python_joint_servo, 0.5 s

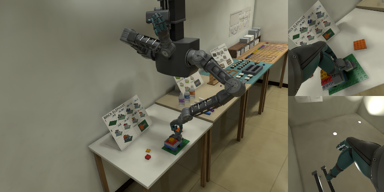R joints 126 -7 -97 94 -25 -96 -31, 396 159 1700, 11 -41 91, 63 73 25, 96, tips 15 -12 123, 21 106 124, 4 106 125, -13 107 122. L joints 46 68 -100 120 73 -27 -43, 261 181 866, -1 1 -100, -3 100 1, 16, tips 15 -24 124, 16 -65 125, 7 -45 63, -10 -42 56. Torso joints 501. Base. Camera 1350 999 1862, -62 -64 -44, -68 73 -11
right.servo_j([2.206, -0.126, -1.699, 1.633, -0.439, -1.682, -0.546])
right.gripper.move(0.096)
right.move_thumb(0.015, -0.012, 0.123)
right.move_index(0.021, 0.106, 0.124)
right.move_middle(0.004, 0.106, 0.125)
right.move_ring(-0.013, 0.107, 0.122)
left.servo_j([0.795, 1.190, -1.740, 2.094, 1.276, -0.466, -0.752])
left.gripper.move(0.016)
left.move_thumb(0.015, -0.024, 0.124)
left.move_index(0.016, -0.065, 0.125)
left.move_middle(0.007, -0.045, 0.063)
left.move_ring(-0.010, -0.042, 0.056)
torso.move(0.501)
base.move(0.000, 0.000, 0.000)

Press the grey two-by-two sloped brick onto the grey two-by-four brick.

left.servo_j([0.793, 1.194, -1.741, 2.090, 1.289, -0.462, -0.770])
left.gripper.move(0.000)
left.move_thumb(0.017, -0.043, 0.119)
left.move_index(0.019, -0.046, 0.119)
